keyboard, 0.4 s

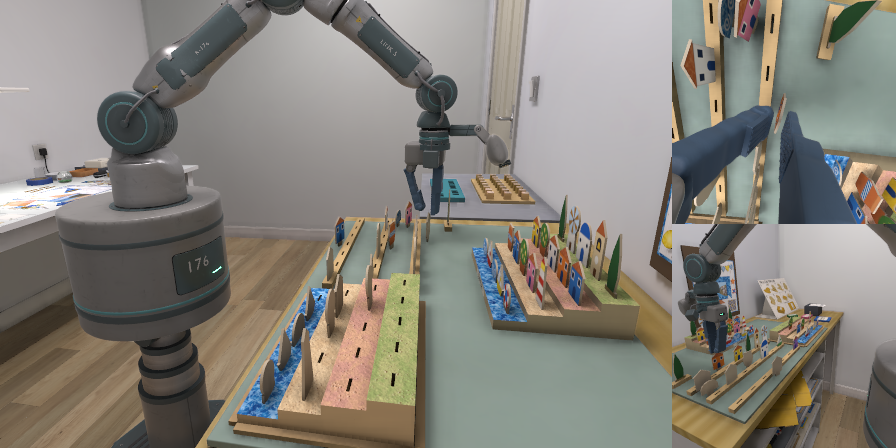R 209 248 915, 0 100 0, 94 0 -35, 14. Base. Camera 335, -1 29 96, 100 3 0

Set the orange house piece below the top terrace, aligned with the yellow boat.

> a2 f42
